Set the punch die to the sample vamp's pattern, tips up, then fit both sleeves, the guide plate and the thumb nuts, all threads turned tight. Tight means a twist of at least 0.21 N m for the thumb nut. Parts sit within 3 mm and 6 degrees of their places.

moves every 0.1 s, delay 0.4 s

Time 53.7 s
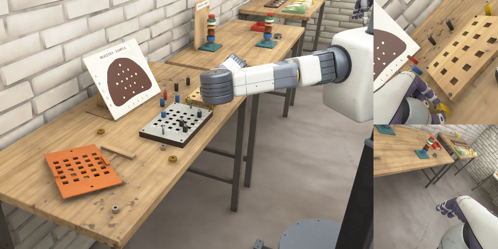C529 R695602666500600500503500600096t515488623i521606624m504606625r487607622l472604602e767594636 L529674602500600501576500435003t515467625i515440626m507457574r490460566l479461559e523614506

L500488500t501489497i502510497m500500497r500500497l501500497
L499476498500499500500i501510497m500500497r500500497l501499497
L492464490500497500500m500500497r500500497
L484459480500495500500m500500497r500500497l500500498
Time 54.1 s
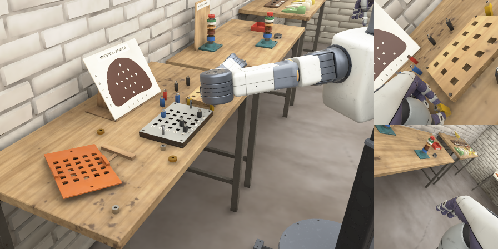C529 R695602666500600500503500600096t515488623i521606624m504606625r487607622l472604602e767594636 L529674602500600500576500435002t515466624i516442625m507457572r490460565l479461558e523614506

L473465467500493500500m500500497r500500497l500500498
L465476456499491500500
L460489450499490500500m500500497r500499497l500499498
L460497450500490500500e525487455
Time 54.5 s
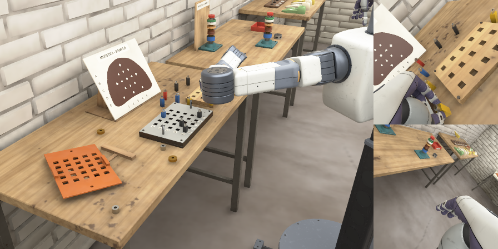C529 R695603666500600500503500600096t515488623i521606624m504606625r487607622l472604602e767594636 L527664600500600501577500437001t515466624i516441626m507457569r490460561l479460555e524612504

L463504455500492500500e524491461
L468508461500493500500m500499498r500499499l500499499
L475514469499495501500
L482518477499496501500
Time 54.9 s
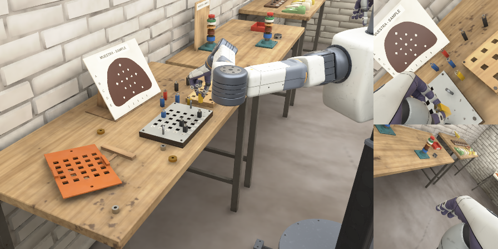C529 R695602665500600500503500600096t515488623i521606624m504606625r487607622l472604602e767594636 L514656583500600500584500446001t515466624i516441626m507457566r490460558l479460553e530606488

L489520487m500499499r499499499
L495518495500499500500
L499512499
hold
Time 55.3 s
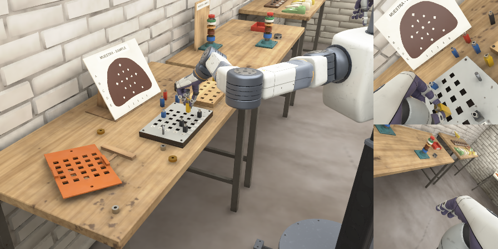C529 R695602665500600500503500600096t515488623i521606624m504606625r487607622l472604602e767594636 L502660569500600500589500454002t515466624i516441626m507456563r490459557l478459552e538602476

hold
hold
L501502499502499501500
L501504499503498502500
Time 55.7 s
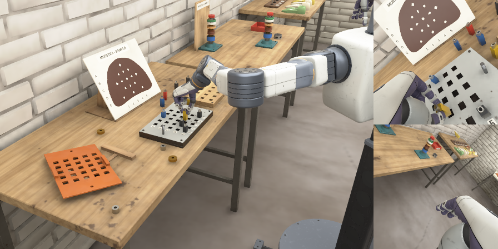C529 R695602666500600500503500600096t515488623i521606624m504606625r487607622l472604602e767594636 L500666567500600500589500455002t515466624i516441626m507455563r490458556l478458551e539601475

L500505499
L500505499
L500505500
L500506500
L500507500
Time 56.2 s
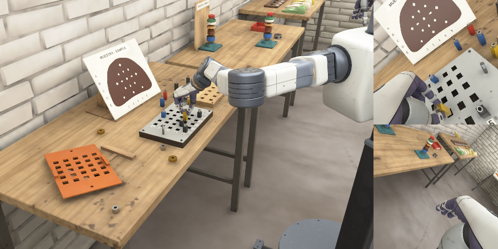C529 R695602666500600500503500600096t515488623i521606624m504606625r487607622l472604602e767594636 L500667567499600501590502456002t515466624i516441626m507455563r490458556l478458551e540601475

L500508500
L500509500
L500508500
L500505500
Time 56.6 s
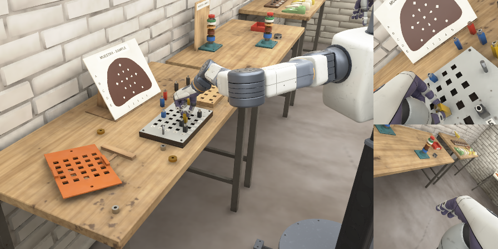C529 R695602666500600500503500600096t515488623i521606624m504606625r487607622l472604602e767594636 L500669567498600502590503457002t515466624i516441626m507455563r490458556l478458551e540601475

L500502500
hold
hold
L500500500t501493498i501508498r500499500
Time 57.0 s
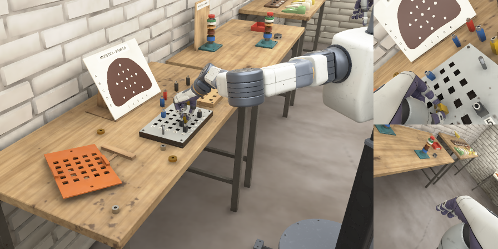C529 R695602666500600500503500600096t515488623i521606624m504606625r487607622l472604602e767594636 L500672566498600502590503457002t515466624i516441626m507455563r490458556l478458551e539601476

Lt500497499i500503499
Lt500501500i500499500r500501500
L500500500t500503500i500497500r500501500
Lt500505500i499495500
Lt500507500i499493500m500502503r500500503l500501501
Lt500505500m500501503r500501504l501502505
Lt500502500i500497500m499501508r500501508
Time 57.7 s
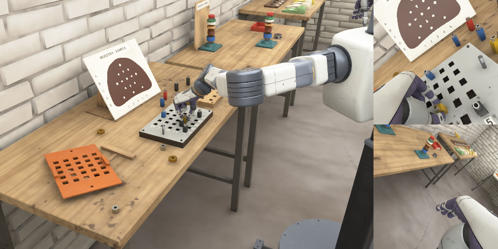C529 R695602666500600500503500600096t515488623i521606624m504606625r487607622l472604602e767594636 L500672566498600502590503457004t515467624i516440626m507455563r490458556l478458551e539601476

Lm499500504r500501506l500501503
L500493500l500500502
L500480500m500500502r500500502l500500502
L499466503500502500500
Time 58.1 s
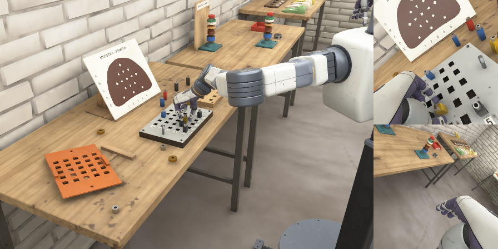C529 R695602666500600500503500600096t515488623i521606624m504606625r487607622l472604602e767594636 L500672566498600502590503457013t515473624i515433626m507456565r490459560l479460554e539601476

L497454509500505500500r500500501l500500502
L492456524500512500500m500500502r500500501
L485468545499522499500m500500502
L479485560499530499500m500500502
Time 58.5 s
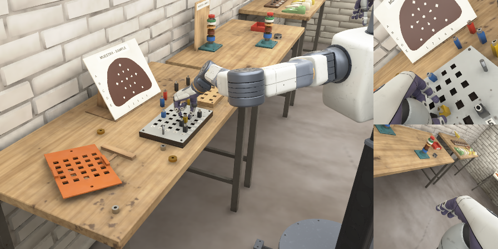C529 R695602666500600500503500600096t515488623i521606624m504606625r487607622l472604602e767594636 L500668567498600502590503457013t515473624i515433626m506457570r490460565l478461557e540601475

L477495565499535500500m500500502
L478499563500538500500
L480500560500539500500
L480501559500539501500e477515564
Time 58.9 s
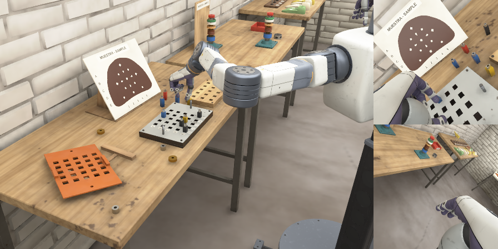C529 R695602665500600500503500600096t515488623i521606624m504606625r487607622l472604602e767594636 L497653578499600502580502439013t515473624i515433626m506457572r490460566l478461559e537602478

L479502559499538501500
L479506557500536501500
L481513553500532501500
L485520543500526501500
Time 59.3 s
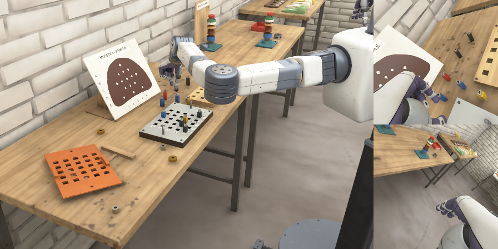C529 R695602665500600500503500600096t515488623i521606624m504606625r487607622l472604602e767594636 L488652602501600501541500409013t515473624i515433626m506457574r490460566l478461559e525609499

L490526531500520501500
L493527518500514501500
L496526508500508501500
L497518502500504501500
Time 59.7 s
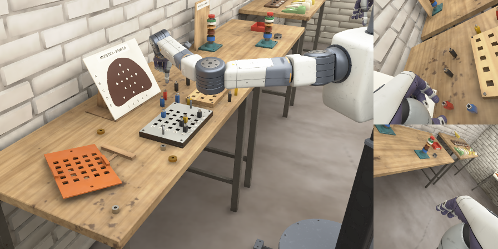C529 R695603666500600500503500600096t515488623i521606624m504606625r487607622l472604602e767594636 L481656623501600500496500400013t515473624i515433626m506457574r490460566l478461559e520614527

hold
hold
hold
L501507500
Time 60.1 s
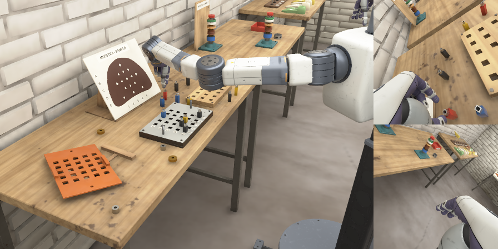C529 R695603666500600500503500600096t515488623i521606624m504606625r487607622l472604602e767594636 L479665630501600500479500402013t515473624i515433626m506457574r490460566l478461559e522618545

L501514500500499501500
L500518500
L499515500
L500512500
L500507501
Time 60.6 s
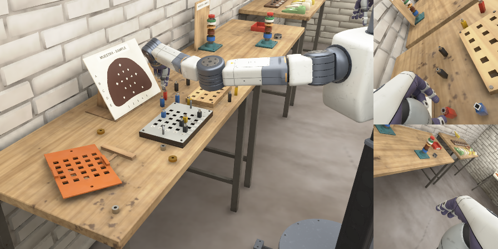C529 R695602666500600500503500600096t515488623i521606624m504606625r487607622l472604602e767594636 L478667630500600500478500402013t515473624i515433626m506457574r490460566l478461559e522620546

hold
hold
hold
Lt500495500i500507500
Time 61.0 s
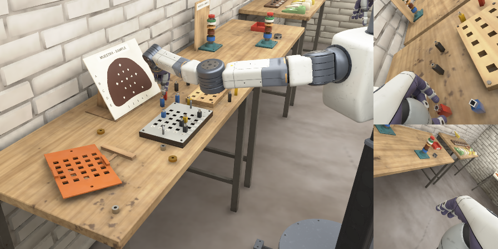C529 R695602666500600500503500600096t515488623i521606624m504606625r487607622l472604602e767594636 L478673630500600500479500402013t515473624i515433626m506457574r490460566l478461559e523622546

hold
Lt500495500i500507500
Lt500495500i501508500
Lt500496500i501507500
Lt500499500i500504499
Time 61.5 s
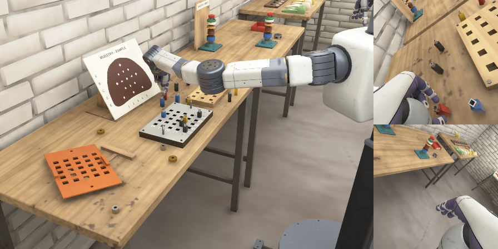C529 R695602666500600500503500600096t515488623i521606624m504606625r487607622l472604602e767594636 L478674630499600500479500402011t515472624i515434626m506457574r490460566l478461559e523623546

Lt501495498i501507497r500500499l501500500
Lt501490497i502510496m500500497r500500497l501500498
L500498499
L501488499t501488497i502510497m500500497r500500497l501500497e498492496
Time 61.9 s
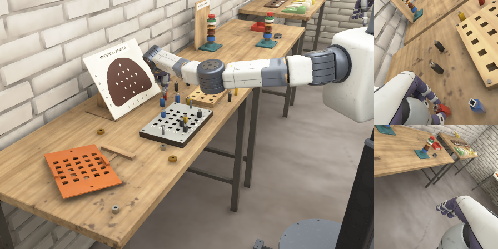C529 R695602666500600500503500600096t515488623i521606624m504606625r487607622l472604602e767594636 L478674630499600500479500402003t515467625i516441627m506457574r490460566l478461559e523622546

L501475497500501500500m500500497r500500497e497487494
L505461489500502500500t501489497m500500497r500500497l501500498e495483482
L510456476500503500500t501490497m500500497r500500497l500500498
L517462459500505500500
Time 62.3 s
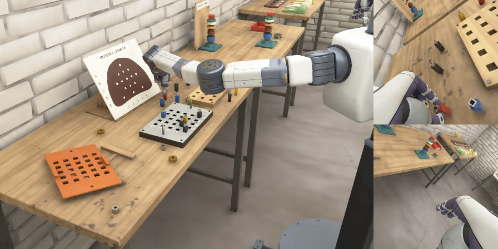C529 R695602666500600500503500600096t515488623i521606624m504606625r487607622l472604602e767594636 L478674630500600500479500402002t515467625i516443626m506457572r490460564l479460558e523622546

L523474445500506499500i501511496m500500497r500499497l500500498
L527487437500507499500
L528495436500507499500m500500497r500499498l500499498
L528499435500508499500
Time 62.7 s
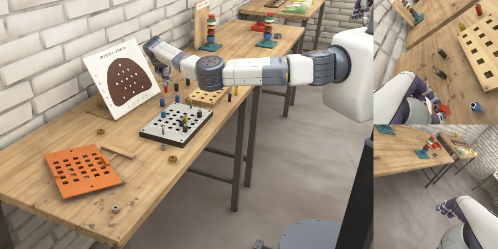C529 R695603666500600500503500600096t515488623i521606624m504606625r487607622l472604602e767594636 L480662626499600500477500403002t515466624i516442626m506457568r490460561l479460555e521617539

L528500435500508499500t502490497m500499498r500499498
L528501435500507499500
L527502437499506499500m500499498l500499499
L524505444499505499500r499499499e525480453
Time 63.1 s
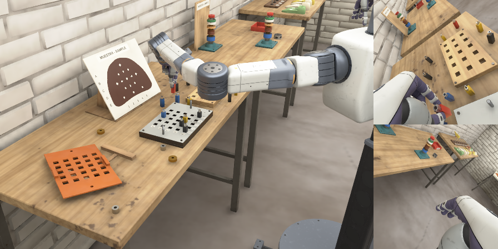C529 R695602665500600500503500600096t515488623i521606624m504606625r487607622l472604602e767594636 L490655604499600500469500405002t515467625i516443626m507456565r490459558l479460553e522614513

L521509451500505499500
L516517463500504499500
L510522475
L505524488
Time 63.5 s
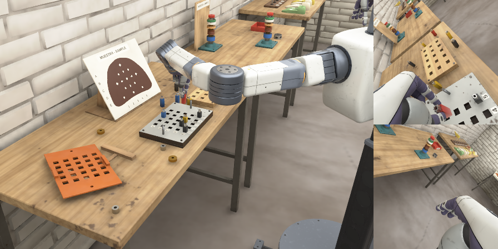C529 R695602665500600500503500600096t515488623i521606624m504606625r487607622l472604602e767594636 L500655580499600500460500408003t515467625i516443626m507455563r490459557l478459552e530605489

L501521496
L500513499
L500506500
L500500500
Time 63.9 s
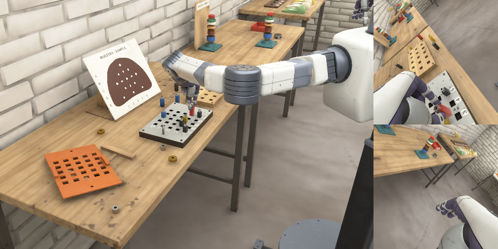C529 R695602665500600500503500600096t515488623i521606624m504606625r487607622l472604602e767594636 L507660564500600500456500410003t515467625i516443626m507455562r490458556l478458551e538600478

hold
hold
hold
L499500502502500499500
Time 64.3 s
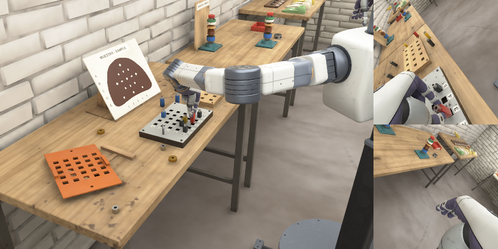C529 R695602666500600500503500600096t515488623i521606624m504606625r487607622l472604602e767594636 L508666563500600500456500410003t515467625i516443626m507455562r490458556l478458551e538600477

L499501503503499499500
L499502502503499499500
L500503501
L500504500
L501505500
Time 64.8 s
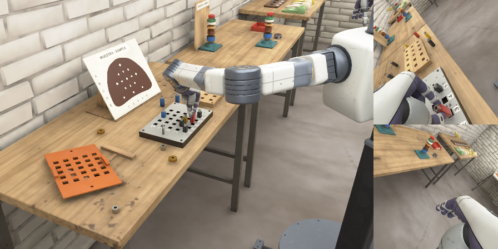C529 R695602666500600500503500600096t515488623i521606624m504606625r487607622l472604602e767594636 L507666564501600501456501410003t515467625i516443626m507455562r490458556l478458551e538600478

L500505500
L500506500t501489497i501509497r500499500
L500507500
L500509500
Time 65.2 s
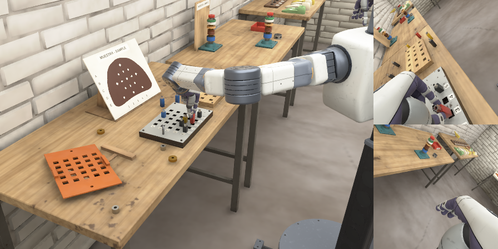C529 R695602666500600500503500600096t515488623i521606624m504606625r487607622l472604602e767594636 L507667564501600503456503410003t515467625i516443626m507455562r490458556l478458551e537600478

L500509500
L500508500
L500505500
hold
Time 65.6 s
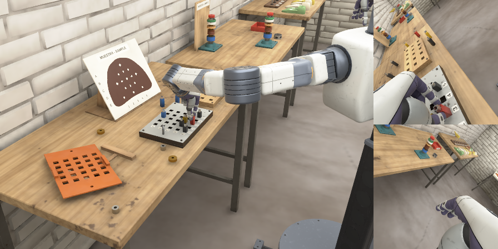C529 R695602666500600500503500600096t515488623i521606624m504606625r487607622l472604602e767594636 L507670564501600503456503410003t515467625i516443626m507455562r490457556l478458551e537601478

hold
hold
Lt501492498i501507498
L500501500t500497499i500502499
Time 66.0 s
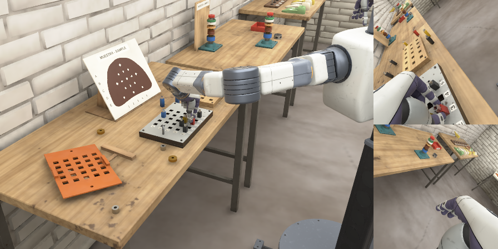C529 R695602665500600500503500600096t515488623i521606624m504606625r487607622l472604602e767594636 L507672564501600503456503410003t515467625i516443626m507455562r490457556l478458551e537601478

Lt500501500i500499500
Lt500503500i500497500
Lt500505500i499495500
L500500500t500507500i499490500m500501505r500501502l500501501
Lt500504500i499493500m500501504r500502506l501502505
Lt500501500m500501508r500501505l500501504
Lt500498500m500500504r500501503l500501503
Lr500500502l500500502
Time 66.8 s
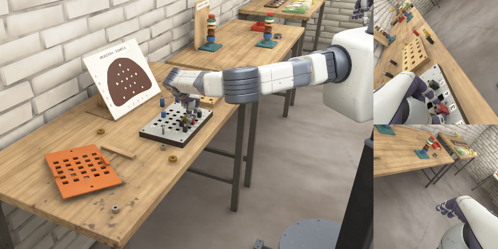C529 R695603666500600500503500600096t515488623i521606624m504606625r487607622l472604602e767594636 L507672564501600503456503410007t515470625i516440626m507455562r490457556l478458551e537601479

Lm500500502r500500502
Lr500500502l501500502
L500496500m500500502r500500502
L500485500t500501500m499500502r500500502l500500502
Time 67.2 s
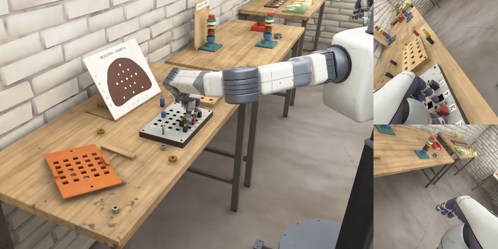C529 R695602666500600500503500600096t515488623i521606624m504606625r487607622l472604602e767594636 L507672564501600503456503410014t515474625i515433626m507457569r490459561l478460555e537601478

L501472502m499500502r500500502l500500502
L503458505m500500502
L509454513500499500500r500501501
L521464530499498500500
L532479547499497500500
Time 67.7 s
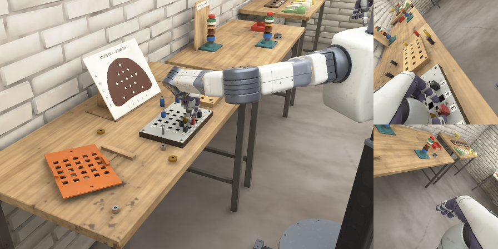C529 R695602666500600500503500600096t515488623i521606624m504606625r487607622l472604602e767594636 L507670564501600503456503410013t515473625i515433626m507457572r490459564l478460558e537601478

L537492557499496500500
L538497558500495500500
L539500558500495500500
L540500558500494500500
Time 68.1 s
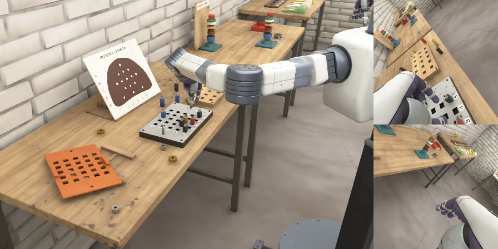C529 R695602665500600500503500600096t515488623i521606624m504606625r487607622l472604602e767594636 L511654569501600503458503409013t515474625i515433626m507457573r490460566l478460559e537600478

L540500558500494500500
L539500558500494500500
L539500558500494500500e485519560
L539500558500494500500e489516564
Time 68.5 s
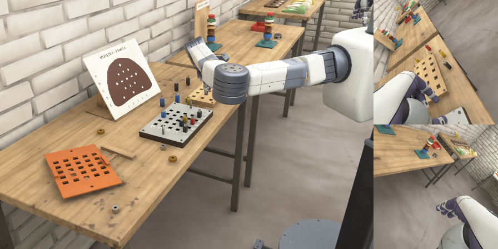C529 R695602666500600500503500600096t515488623i521606624m504606625r487607622l472604602e767594636 L525652591500600501463501407013t515474625i515433626m507457573r490460566l478460559e530605489

L538502555500494500500e494513565
L536506552500495500500e498512561
L532512547500496500500e502512555
L526517538500497500500
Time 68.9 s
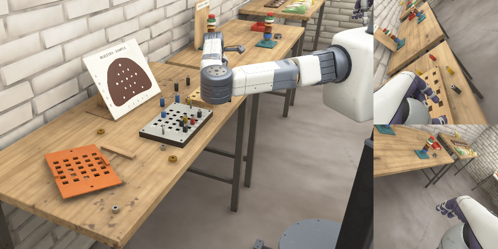C529 R695602666500600500503500600096t515488623i521606624m504606625r487607622l472604602e767594636 L540652614500600501470501405013t515474625i515433626m507457573r490460566l478460559e522614510

L519524527500497500500
L512527517
L505525509
L502520503
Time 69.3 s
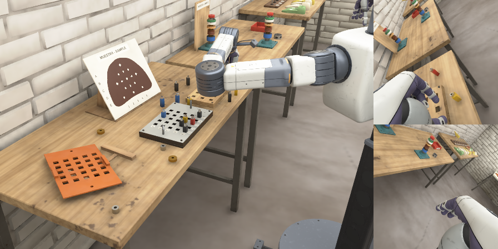C529 R695603666500600500503500600096t515488623i521606624m504606625r487607622l472604602e767594636 L554654634500600500476500403013t515474625i515433626m507457573r490460566l478460559e521618534

L501511500
L500504500500499500500
L500500500
hold
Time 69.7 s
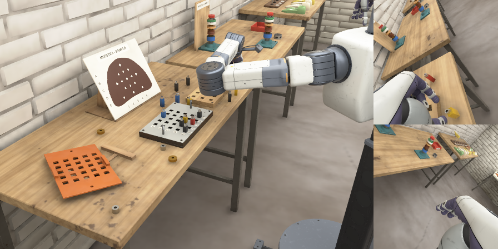C529 R695602666500600500503500600096t515488623i521606624m504606625r487607622l472604602e767594636 L559664642500600500479500402013t515474625i515433626m507457573r490460566l478460559e523623543

hold
L500505500500501500500
L500512500
L500517500
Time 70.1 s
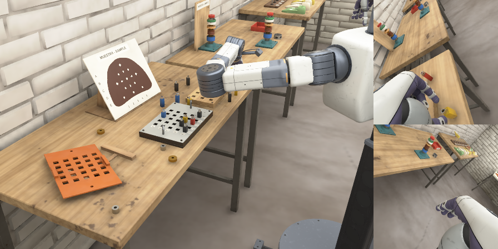C529 R695602666500600500503500600096t515488623i521606624m504606625r487607622l472604602e767594636 L560667643500600500480500402013t515474625i515433626m507457573r490460566l478460559e523625543

L500517500
L500512500
L500508500
hold
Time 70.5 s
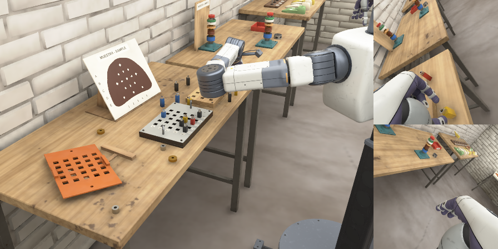C529 R695602666500600500503500600096t515488623i521606624m504606625r487607622l472604602e767594636 L560668643500600500479500402013t515474625i515433626m507457573r490460566l478460559e523625543

L500502500
hold
hold
Lt500496500i500504500
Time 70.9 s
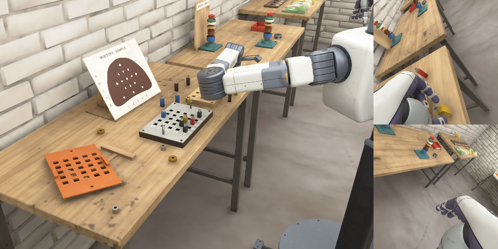C529 R695602666500600500503500600096t515488623i521606624m504606625r487607622l472604602e767594636 L560674643500600500479500402013t515474625i515433626m507457573r490460566l478460559e523627543

Lt500494500i501507500
Lt500494500
Lt500494500i501507500
Lt500495500i501506500
Lt500497500i501507500
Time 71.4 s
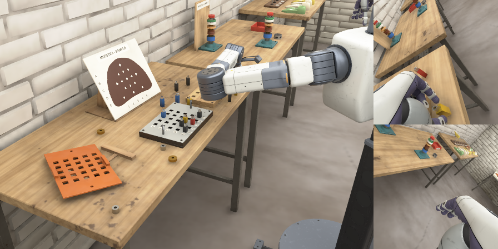C529 R695602666500600500503500600096t515488623i521606624m504606625r487607622l472604602e767594636 L560674643500600500479500402011t515472625i515435626m507457574r490460566l478460559e523627543

Lt500495498i500505498
Lt501491496i501509496m500500498r500499498l501500498
Lt501489496i501509496m500500497r500500497
L499491500t501488497i502511497m500500497l501500497
